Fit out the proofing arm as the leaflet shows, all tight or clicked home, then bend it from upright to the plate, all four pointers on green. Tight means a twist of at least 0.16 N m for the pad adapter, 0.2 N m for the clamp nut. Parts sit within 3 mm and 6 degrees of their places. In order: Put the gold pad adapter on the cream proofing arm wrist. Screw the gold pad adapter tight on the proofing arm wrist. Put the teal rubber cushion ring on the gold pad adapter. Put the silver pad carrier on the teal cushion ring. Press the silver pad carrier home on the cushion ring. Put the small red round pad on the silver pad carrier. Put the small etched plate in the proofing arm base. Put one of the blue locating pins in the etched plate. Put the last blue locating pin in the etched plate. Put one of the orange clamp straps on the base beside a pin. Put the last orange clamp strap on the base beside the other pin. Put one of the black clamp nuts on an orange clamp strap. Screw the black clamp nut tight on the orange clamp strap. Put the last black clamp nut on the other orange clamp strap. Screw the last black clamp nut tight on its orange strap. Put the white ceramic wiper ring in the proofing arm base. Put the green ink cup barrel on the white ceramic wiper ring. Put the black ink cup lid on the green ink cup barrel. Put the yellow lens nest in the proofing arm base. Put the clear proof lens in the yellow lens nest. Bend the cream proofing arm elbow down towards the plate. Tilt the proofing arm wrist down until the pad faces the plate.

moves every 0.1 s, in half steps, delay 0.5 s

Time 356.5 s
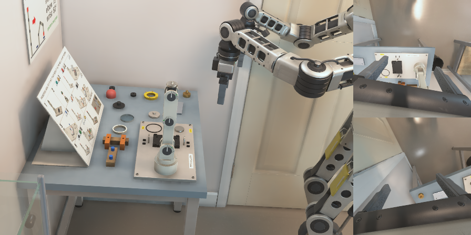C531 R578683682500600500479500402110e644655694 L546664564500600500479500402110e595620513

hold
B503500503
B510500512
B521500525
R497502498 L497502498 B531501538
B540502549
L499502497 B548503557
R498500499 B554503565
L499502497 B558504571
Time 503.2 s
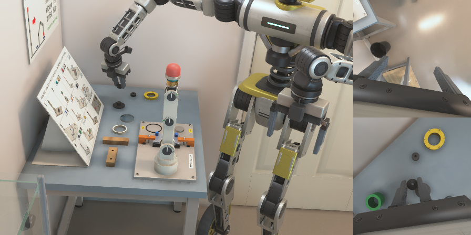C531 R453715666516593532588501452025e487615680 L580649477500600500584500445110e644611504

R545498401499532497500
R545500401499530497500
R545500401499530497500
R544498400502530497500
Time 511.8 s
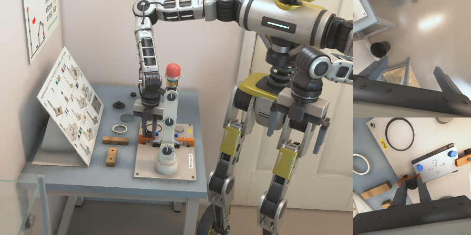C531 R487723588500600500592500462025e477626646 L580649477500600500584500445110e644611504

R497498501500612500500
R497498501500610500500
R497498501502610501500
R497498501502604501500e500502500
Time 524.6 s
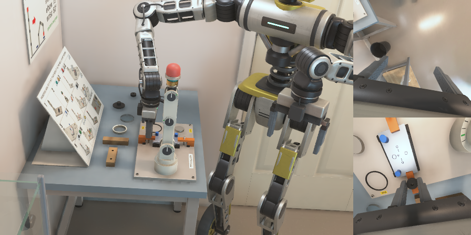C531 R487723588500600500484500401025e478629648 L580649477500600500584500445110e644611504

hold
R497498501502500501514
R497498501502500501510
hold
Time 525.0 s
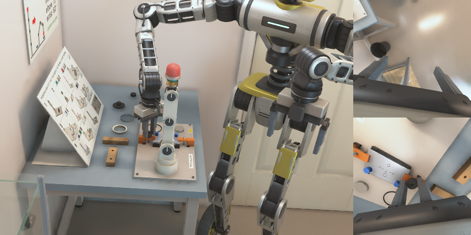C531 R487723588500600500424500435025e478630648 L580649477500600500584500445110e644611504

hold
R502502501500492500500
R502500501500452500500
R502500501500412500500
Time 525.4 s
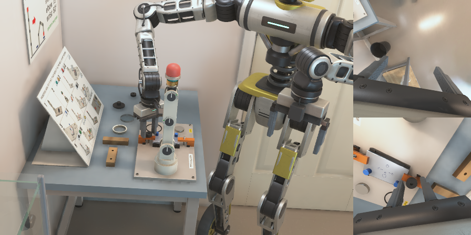C531 R487722588500600500423500436039e478630648 L580649477500600500584500445110e644611504

R500500500500394500500
R500500500500390500500e497490494
R500500500500388500500
R500500500500388500500
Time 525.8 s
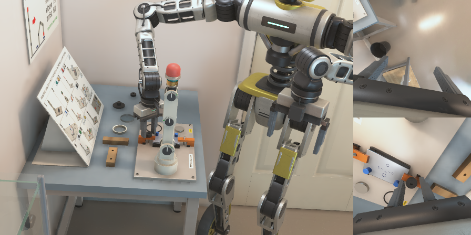C531 R487722588500600500434500425035e478630648 L580649477500600500584500445110e644611504

R500500500500390500500
R500500500500390500500e498492492
R500500500500390500500
R500500500500390500500
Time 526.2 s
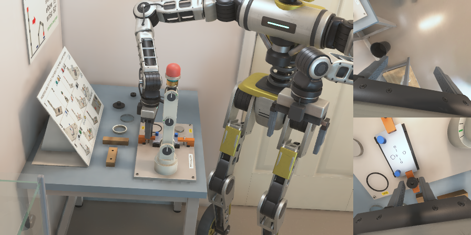C531 R487722588500600500499500400035e478628648 L580649477500600500584500445110e644611504

R500500500500390500500
R500500500500390500500e497488489
R500500500502388501500
R498500499502388501500
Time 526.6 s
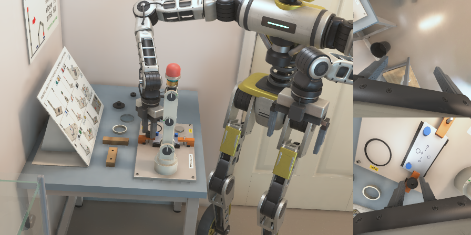C531 R487722588500600500580500440035e477627647 L580649477500600500584500445110e644611504

R500500500500390500500
R500500500500390500500
R500500500500390500500
R500500500500390500500e498490492
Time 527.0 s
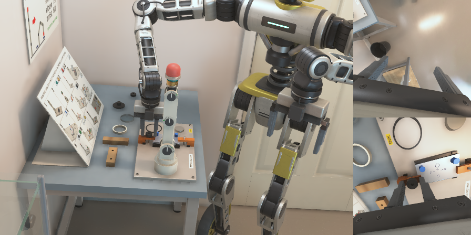C531 R487722588500600500598500519035e477625645 L580649477500600500584500445110e644611504

R500500500500388500500
R500500500500388500500
R500500500500390500500
R500500500500398500500e499492490
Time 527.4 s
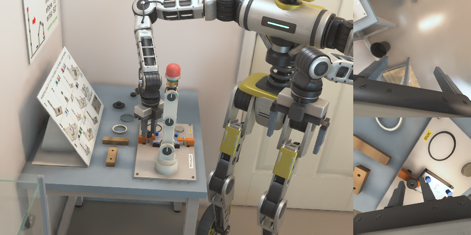C531 R487723588500600500552500585035e476624644 L580649477500600500584500445110e644611504

R500500500500436500500
R500500500500478500500
R500500500500496500500
R500500500500500500477
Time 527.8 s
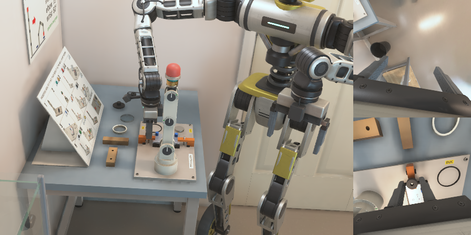C531 R487723588500600500481500598035e476623643 L580649477500600500584500445110e644611504

hold
hold
hold
R500500500500508500500
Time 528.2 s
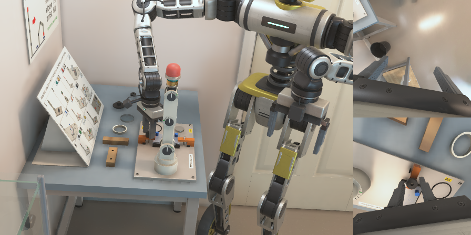C531 R487723588500600500445500584035e476621642 L580649477500600500584500445110e644611504

R500500500500546500500
R500500500500588500500
R500500500500608500500e501504503
R500500500500610500500
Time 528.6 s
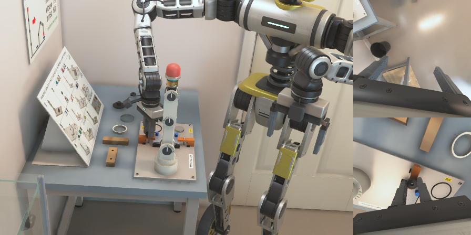C531 R487723588500600500445500584025e476622642 L580649477500600500584500445110e644611504

R500500500500610500500
R500500500500610500500
R500500500500610500500
R500500500500612500500e501504503
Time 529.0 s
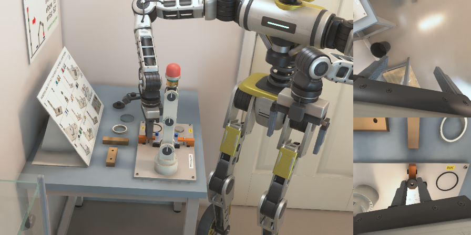C531 R487723588500600500487500599025e476623643 L580649477500600500584500445110e644611504

R500500500500612500500
R500498500500610500500
R498498499500610500500
R498498499500610500500e501502503
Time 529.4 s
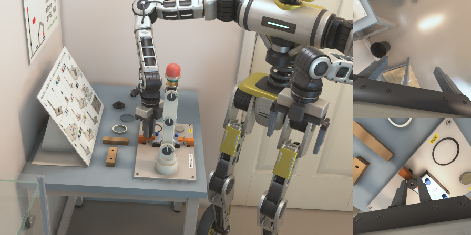C531 R487723588500600500572500570025e477625645 L580649477500600500584500445110e644611504

R498498499500612500500
R498498499500612500500
R498498499500612500500
R498498499500610500500
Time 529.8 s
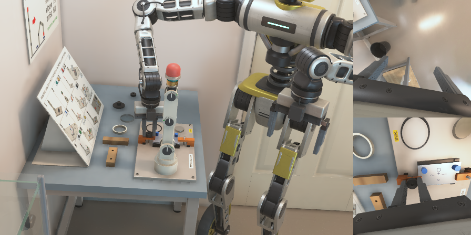C531 R487723588500600500600500504025e477625646 L580649477500600500584500445110e644611504

R498498499499610502500e501502503
R498498499499610502500
R497498501500612500500
R497498501500612500500
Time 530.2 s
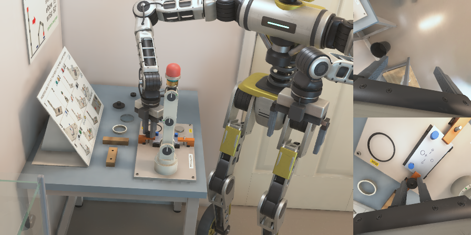C531 R487723588500600500562500421025e477627647 L580649477500600500584500445110e644611504

R497498501500610500500e501502503
R497498501500602500500
R497498501502566501500
hold
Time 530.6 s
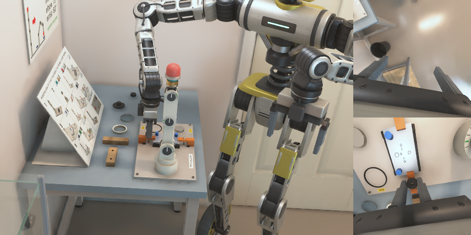C531 R487723588500600500494500400025e477628647 L580649477500600500584500445110e644611504

hold
hold
R498498499499500502515
R498498499499500502511
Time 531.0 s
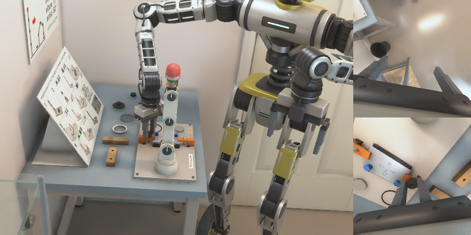C531 R487723588501600500426500432025e478629648 L580649477500600500584500445110e644611504

R500498500500498500500
hold
R502500501500474500500
R500500500500430500500
R500500500500400500500
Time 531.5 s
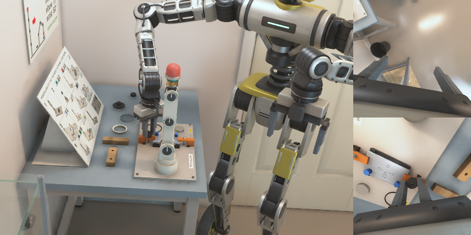C531 R487723588500600500423500436036e478630649 L580649477500600500584500445110e644611504

R500502500500390500500e498492492
R500502500500390500500
R500500500500390500500
R502500501500390500500
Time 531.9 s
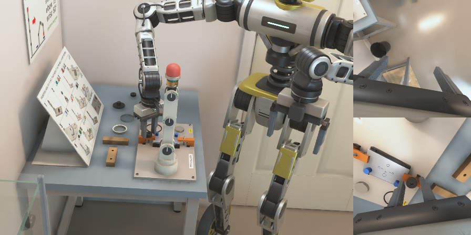C531 R487722588500600500433500425035e478629649 L580649477500600500584500445110e644611504

R500500500500390500500e497490494
R500500500500388500500
R500498500500388500500
R500500500500390500500
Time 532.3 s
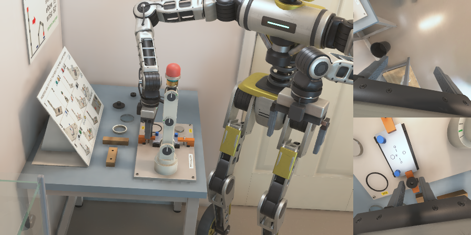C531 R487723588500600500509500400035e477628648 L580649477500600500584500445110e644611504

R500500500500390500500e498490492
R500500500500390500500
R500500500500390500500
R500500500500390500500
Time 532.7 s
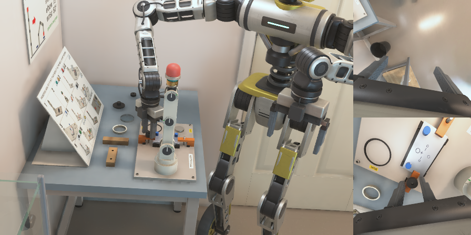C531 R487723588500600500573500432035e477627647 L580649477500600500584500445110e644611504

R500500500499388502500e498490492
R500500500499388502500
R500500500500390500500
R500500500500390500500
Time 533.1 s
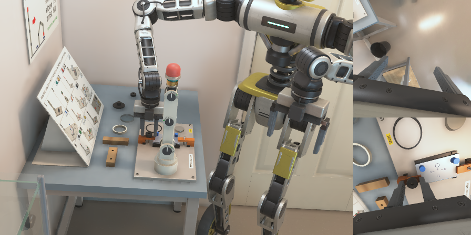C531 R487723588501600500598499519035e477625645 L580649477500600500584500445110e644611504

R500500500500390500500
R500500500500390500500e498490487
R500500500500390500500
R500498500500414500500
